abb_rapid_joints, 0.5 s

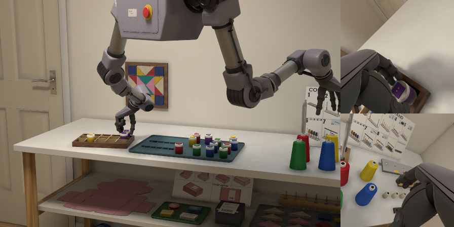R joints 18 -1 95 -1 -76 0, 576 -267 262, 0 0 -100, 100 0 0, 96, tips 15 -12 123, 26 105 124, 5 106 125, -16 106 122, -40 102 103. L joints -6 32 61 -4 -68 110, 268 650 53, 0 0 -100, 33 -95 0, 44, tips 15 -17 125, 23 -77 126, 5 -76 125, -11 -40 61, -27 -38 55. Torso joints 738. Base. Camera -960 -1298 610, 60 78 -20, 79 -61 0
T_ROB_R: MoveAbsJ [18.1,-0.5,95.2,-0.5,-76.3,0.0], vmax, fine, tool0;
T_ROB_R: g_MoveTo 96.0;
T_ROB_R: Set_thumb [15.0,-12.0,123.1];
T_ROB_R: Set_index [25.9,105.4,124.4];
T_ROB_R: Set_middle [5.0,106.3,125.3];
T_ROB_R: Set_ring [-16.1,106.2,121.7];
T_ROB_R: Set_little [-39.7,102.0,103.2];
T_ROB_L: MoveAbsJ [-5.5,31.6,61.1,-3.5,-68.0,110.3], vmax, fine, tool0;
T_ROB_L: g_MoveTo 43.9;
T_ROB_L: Set_thumb [14.5,-17.5,124.7];
T_ROB_L: Set_index [23.2,-76.9,125.8];
T_ROB_L: Set_middle [5.0,-75.9,125.5];
T_ROB_L: Set_ring [-11.4,-40.5,60.9];
T_ROB_L: Set_little [-27.2,-37.8,55.2];
Set_torso [738.4];
Set_base [0.0,0.0,0.0];

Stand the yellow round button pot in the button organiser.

T_ROB_L: MoveAbsJ [-8.7,33.9,68.5,-0.8,-72.7,110.8], vmax, fine, tool0;
T_ROB_L: g_MoveTo 44.6;
T_ROB_L: Set_thumb [14.6,-17.0,124.7];
T_ROB_L: Set_index [23.2,-75.9,125.8];
T_ROB_L: Set_middle [5.0,-76.1,125.4];
T_ROB_L: Set_ring [-11.4,-40.5,65.7];
T_ROB_L: Set_little [-27.2,-37.8,59.2];
Set_base [0.0,0.1,0.0];
